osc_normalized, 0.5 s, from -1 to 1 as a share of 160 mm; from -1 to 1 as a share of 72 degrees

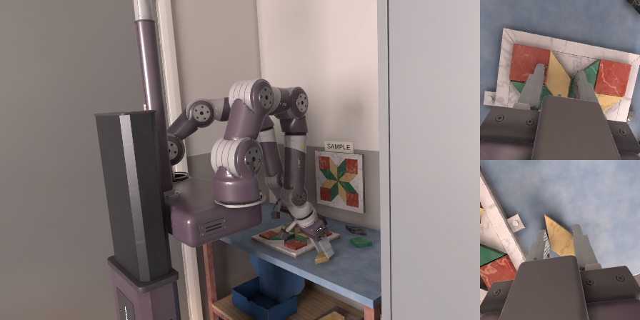R 386 -180 29, 44 -12 -89, -26 -97 0, 37. L 490 23 42, 50 0 -87, 0 -100 0, 45. Base. Camera -479 -927 527, 59 79 -16, 79 -61 -8

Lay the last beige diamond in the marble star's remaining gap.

[0.001, 0.081, 0.198, 0.000, -0.006, 0.018, 0.43, -0.035, 0.072, 0.194, -0.003, 0.008, 0.003, -0.81, 0.000, 0.000, 0.000]
